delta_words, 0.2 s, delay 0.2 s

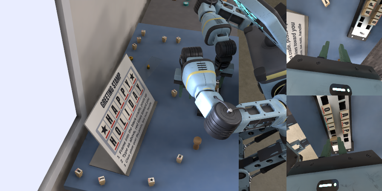R 376 971 1093, 0 100 0, -98 0 22, 21. L 204 907 950, 0 100 0, 98 0 -22, 32. Base. Camera 1033, 2 69 72, 100 -2 0

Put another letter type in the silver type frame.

R down 22 tipaway 0 close 11 L right 0 tipaway 0 B500500500
